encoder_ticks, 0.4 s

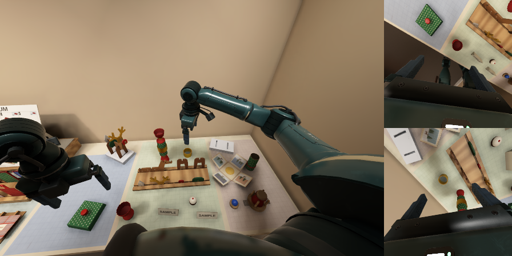R joints 70 39 -65 92 69 -100 -2, 523 -209 241, 11 -4 -99, -75 65 -11, 110. L joints 85 50 -82 122 -91 95 -109, 376 178 267, 0 0 -100, 0 -100 0, 110. Torso joints 492. Base. Head -24 39. Camera 108 -34 631, 71 -31 -63, -40 -92 0
2845,2491,1307,3100,2828,915,2028,110,3013,2622,1110,3437,1014,3126,812,110,492,0,0,2048,1780,2491

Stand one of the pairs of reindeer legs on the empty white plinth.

2954,2593,1124,3167,2981,1008,1842,110,3013,2622,1111,3437,1014,3127,812,110,491,0,0,2048,1781,2491
